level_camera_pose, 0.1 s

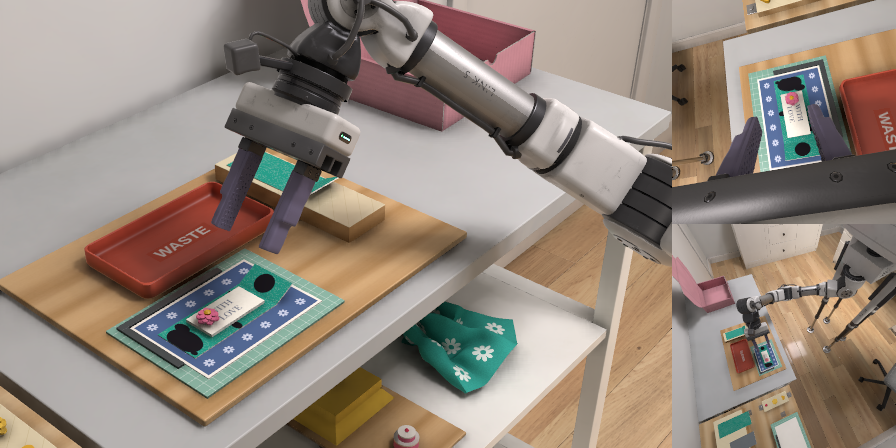R -77 516 795, -40 77 -49, -76 1 65, 50. Camera 617, 0 54 84, 100 0 0
R481629449460577451424501565050

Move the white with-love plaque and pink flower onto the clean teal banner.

R480630450459578452424500565050
